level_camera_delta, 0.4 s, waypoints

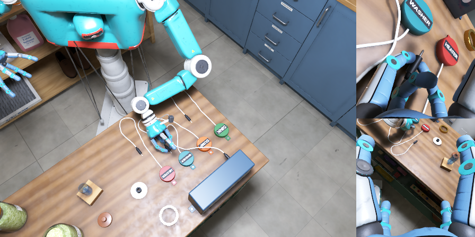R -540 757 541, 79 54 -30, -55 39 -74, 126, tips 0 -73 123, 72 0 123, 0 72 123, -72 0 123. L -56 1061 392, 51 57 -64, 38 -82 -43, 66, tips 0 97 106, 9 0 125, 0 17 79, -11 0 125. Base. Camera 1086, -1 90 45, 100 1 0

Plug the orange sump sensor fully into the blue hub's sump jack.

R500500500 L524465458505502504501t500501500i486500493m500500500r514500493 B500500500
